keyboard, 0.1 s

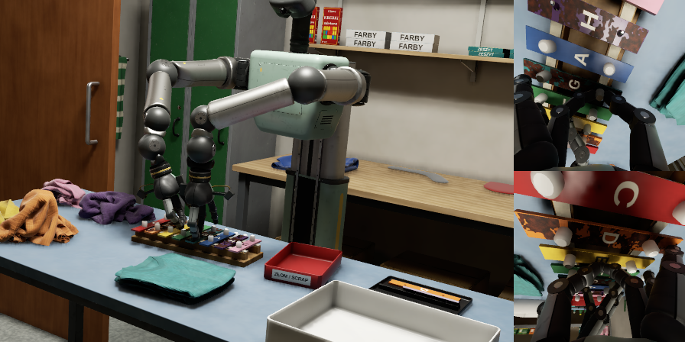R -177 520 1795, 41 91 -11, 23 1 97, 0, tips 0 -6 142, 23 94 136, 0 3 144, -23 78 145. L -123 518 1722, 1 100 4, -23 4 -97, 7, tips 0 14 144, 23 -97 134, 0 -11 146, -23 -94 136. Base. Camera 1380, 1 19 98, 100 -8 0

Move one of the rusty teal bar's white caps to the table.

L> r1 x7 index 0 2 1
